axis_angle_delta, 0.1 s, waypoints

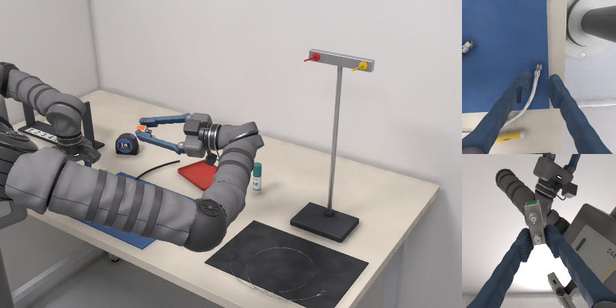R 450 -58 285, -53 85 0, -69 -44 -58, 16. L 337 117 58, -1 0 -100, -100 0 1, 25. Camera -255 -1172 886, 59 67 -46, 74 -67 -1

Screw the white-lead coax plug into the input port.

right position: 0.0 0.0 0.0; rotation: 0.43 -0.89 0.17 0.5; gripper: 0.0
left position: 0.0 0.0 -0.4; rotation: -0.24 -0.49 -0.84 0.1
